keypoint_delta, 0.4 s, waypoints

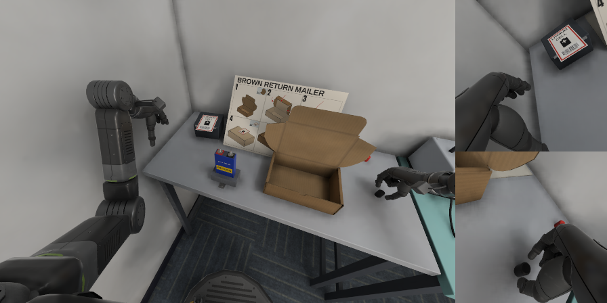R 542 530 309, 0 100 0, -8 0 100, 19, tips 15 23 125, 15 71 125, 6 43 75, -10 40 66, -21 39 60. L -246 397 471, 0 100 0, -11 0 -99, 96, tips 15 12 123, 21 -106 124, 4 -106 125, -13 -107 122, -28 -104 102. Base. Camera 563, 0 73 68, 100 0 0

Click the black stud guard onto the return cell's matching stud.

R499513499500500513502500489t500509500i500493500m500500500r500501500l501500500 L500500500500500499500499499 B500500500
